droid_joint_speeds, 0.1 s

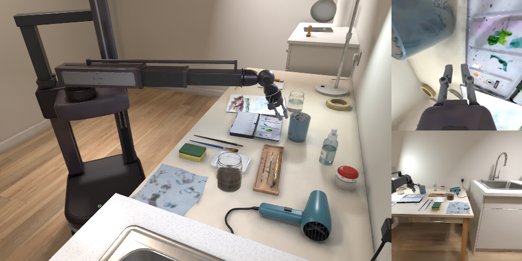R joints -61 184 219 -6 -62 102, 536 843 58, 31 36 -88, -56 -68 -48, 16. Torso joints 479. Camera 1394 127 623, -81 28 -51, 35 94 -3

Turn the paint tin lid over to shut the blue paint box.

[0.00, 0.000, 0.000, -0.01, 0.03, 0.01, 0.77, -0.016]
